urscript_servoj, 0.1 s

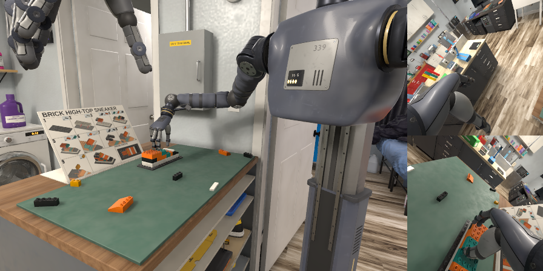R joints -48 48 55 88 98 -74 -71, 246 -606 104, 0 0 -100, 86 50 0, 60, tips 15 10 125, 24 83 126, 6 85 126, -10 40 66, -21 39 59. L joints 88 21 -65 91 54 -98 60, 606 53 398, 0 0 -100, -100 0 0, 96, tips 15 12 123, 21 -106 124, 4 -106 125, -13 -107 122, -28 -104 102. Torso joints 828. Base. Camera 651 352 371, -54 -82 -21, -84 54 2
servoj([-0.8368, 0.8293, 0.9606, 1.5407, 1.7067, -1.2926, -1.2353]) # right
rq_move(97) # right
set_thumb([0.015, 0.010, 0.125]) # right
set_index([0.024, 0.083, 0.126]) # right
set_middle([0.006, 0.085, 0.126]) # right
set_ring([-0.010, 0.040, 0.066]) # right
set_little([-0.021, 0.039, 0.059]) # right
servoj([1.5402, 0.3683, -1.1407, 1.5939, 0.9443, -1.7057, 1.0431]) # left
rq_move(0) # left
set_thumb([0.015, 0.012, 0.123]) # left
set_index([0.021, -0.106, 0.124]) # left
set_middle([0.004, -0.106, 0.125]) # left
set_ring([-0.013, -0.107, 0.122]) # left
set_little([-0.028, -0.104, 0.102]) # left
set_torso([0.828])
set_base([0.000, 0.000, 0.0000])

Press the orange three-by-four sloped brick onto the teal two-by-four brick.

servoj([-0.7856, 0.8587, 0.8405, 1.6539, 1.6691, -1.2221, -1.1280]) # right
rq_move(70) # right
set_thumb([0.015, 0.004, 0.125]) # right
set_index([0.024, 0.090, 0.126]) # right
set_middle([0.006, 0.090, 0.126]) # right
set_ring([-0.010, 0.040, 0.065]) # right
servoj([1.5402, 0.3677, -1.1408, 1.5928, 0.9443, -1.7051, 1.0428]) # left
set_base([0.000, 0.000, -0.0001])
